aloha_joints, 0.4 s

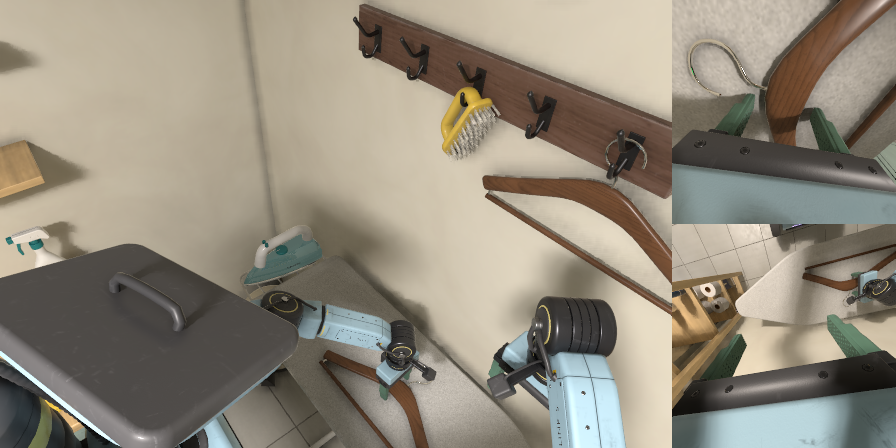R joints 113 39 -81 82 -74 115 -132, 466 -239 1379, 0 0 -100, 0 100 0, 110. L joints 65 7 -90 44 -106 71 -44, 546 92 893, 0 0 -100, -99 -11 0, 75. Torso joints 444. Camera 53 -340 2048, 43 60 -67, 80 -60 -2
[1.139, 0.117, -1.563, 0.761, -1.846, 1.236, -0.775, 0.69, 1.976, 0.674, -1.415, 1.423, -1.294, 2.011, -2.304, 1.00, 0.444]

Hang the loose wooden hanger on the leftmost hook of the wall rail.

[1.139, 0.117, -1.563, 0.763, -1.846, 1.236, -0.774, 0.29, 1.976, 0.674, -1.415, 1.423, -1.294, 2.011, -2.304, 1.00, 0.444]
